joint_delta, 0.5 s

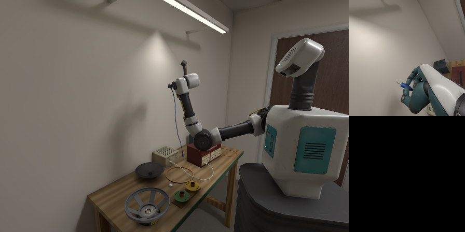R joints 64 -2 99 -58 -92 96, 539 -368 608, 91 -32 -26, -33 -94 -1, 0, tips 18 35 106, 19 55 108, 6 45 63, -10 43 56, -22 42 51. Torso joints 439. Base. Camera 328 620 646, 17 -96 -22, -98 -18 0

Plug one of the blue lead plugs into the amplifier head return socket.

R500500499500500500501t501511495i503488491m500500500r499500501l501500500 B500500500
